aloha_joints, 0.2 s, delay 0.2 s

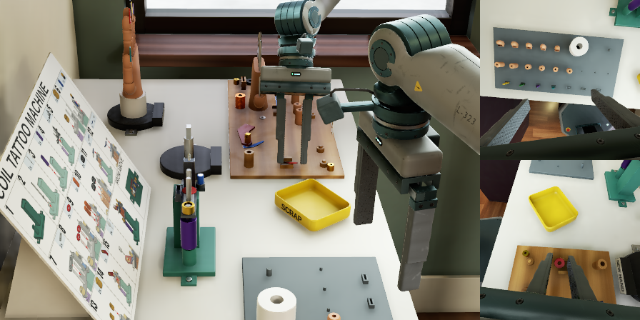R joints 34 69 -59 116 82 -50 -36, 484 -289 27, 17 51 -85, 95 -31 0, 31. L joints 73 42 -73 118 81 -101 73, 527 195 178, 0 0 -100, 0 -100 0, 128. Torso joints 756. Base. Camera 914 925 767, -23 -83 -50, -97 25 1
[1.271, 0.733, -1.269, 2.058, 1.417, -1.760, 1.277, 1.00, 0.598, 1.200, -1.036, 2.027, 1.429, -0.875, -0.623, 0.24, 0.756, 0.000, 0.000, 0.000]

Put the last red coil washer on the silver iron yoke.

[1.271, 0.734, -1.269, 2.058, 1.417, -1.760, 1.278, 1.00, 0.600, 1.201, -1.035, 2.026, 1.438, -0.879, -0.635, 0.19, 0.756, 0.000, 0.000, 0.000]
